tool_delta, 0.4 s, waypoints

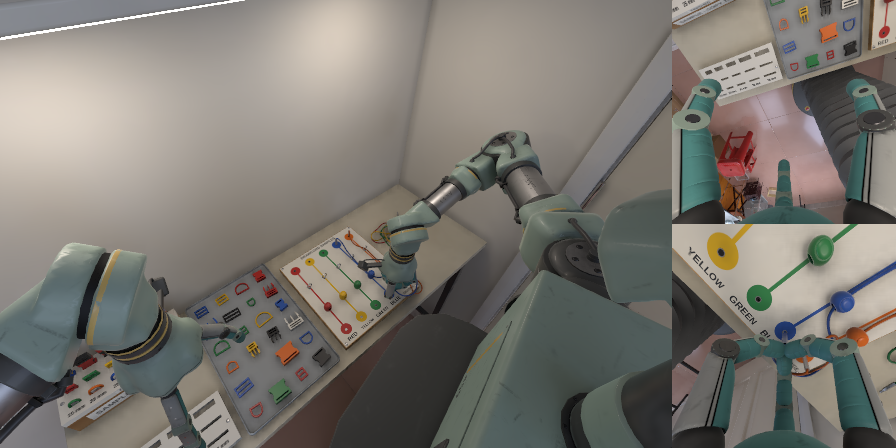R 151 729 445, -1 100 0, 43 0 90, 0, tips 0 -7 133, 7 5 132, -7 4 134. L -207 467 135, 0 100 0, 62 0 78, 142, tips 0 82 147, 71 -41 147, -71 -41 147. Base. Camera 1537, 0 73 69, 100 1 0

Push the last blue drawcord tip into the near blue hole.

R499501510499499500500t500505497i496497497m505496496 L500500500500500500500 B500500500
